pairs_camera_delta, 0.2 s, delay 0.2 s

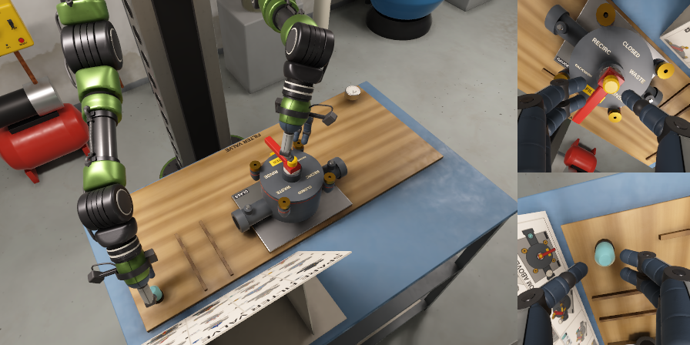R -241 249 854, 4 60 80, -42 -71 56, 36, tips 0 -27 145, 12 26 147, -12 26 146. L 83 -59 890, 8 58 81, -43 75 -50, 40, tips 0 29 145, 12 -28 147, -12 -28 147. Base. Camera 903, -5 -61 -79

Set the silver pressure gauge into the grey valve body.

R: position x=+0 y=-1 z=+0 grip=+1 thumb thumb_x=+0 thumb_y=+0 thumb_z=+0 index index_x=+0 index_y=+0 index_z=+0 middle middle_x=+0 middle_y=+0 middle_z=+0 | L: position x=+47 y=-60 z=+66 rotation rx=-0.8 ry=-1.8 rz=-1.9 grip=+20 thumb thumb_x=+0 thumb_y=+10 thumb_z=+0 index index_x=+0 index_y=-10 index_z=+0 middle middle_x=+0 middle_y=-10 middle_z=+0 | base forward=+0 left=+0 turn_left=+0.0
